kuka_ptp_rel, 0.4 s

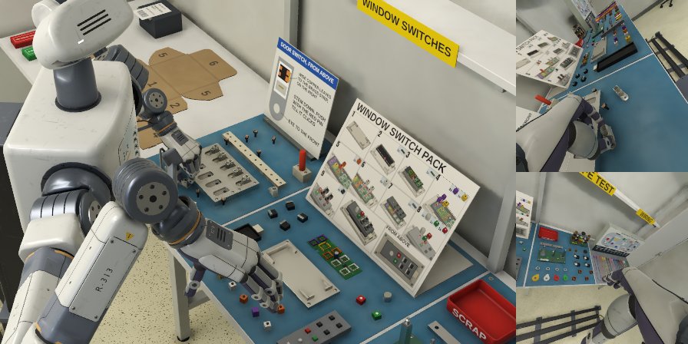R joints 16 88 39 124 98 -105 34, 350 -394 546, 0 0 -100, 100 0 0, 96, tips 15 -12 123, 21 106 124, 4 106 125, -13 107 122, -28 104 102. L joints -50 18 49 102 88 -70 -85, 151 484 24, 5 -4 -100, -85 53 -6, 7, tips 15 -31 124, 16 -64 126, 6 -43 71, -10 -40 63, -21 -39 57. Torso joints 829. Base. Camera 423 -1174 1392, -4 78 -63, 100 5 0

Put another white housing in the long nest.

R: PTP_REL {A1 -0.04, A2 0.08, A3 -0.05, A4 -0.03, A5 0.01, A6 0.10, A7 0.00}
L: PTP_REL {A1 -0.76, A2 -5.14, A3 4.74, A4 7.74, A5 -6.69, A6 7.86, A7 21.02}
L: GRIP(0.0)
L: SET_middle({middle_x 0.1, middle_y -0.1, middle_z -2.8})
L: SET_ring({ring_x 0.1, ring_y 0.1, ring_z -3.4})
L: SET_little({little_x 0.0, little_y -1.0, little_z -0.8})
